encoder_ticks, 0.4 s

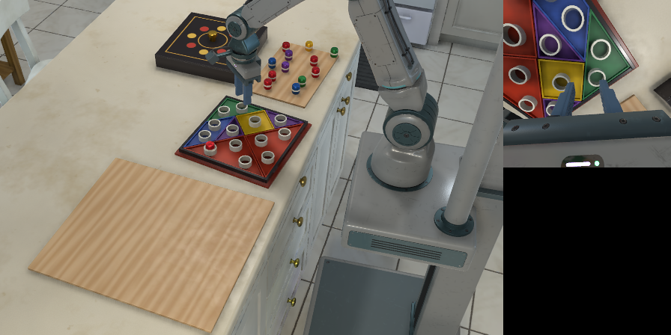R joints 5 22 -12 113 7 46 -63, 499 -115 77, 1 1 -100, 67 -74 0, 37. Torso joints 536. Base. Camera 142 1175 1096, 18 -70 -69, -97 -25 0
2108,2295,1916,3328,2127,2571,1328,37,536,0,0,2048

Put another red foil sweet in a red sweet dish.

2253,2319,1893,3296,2138,2580,1177,37,536,0,0,2048
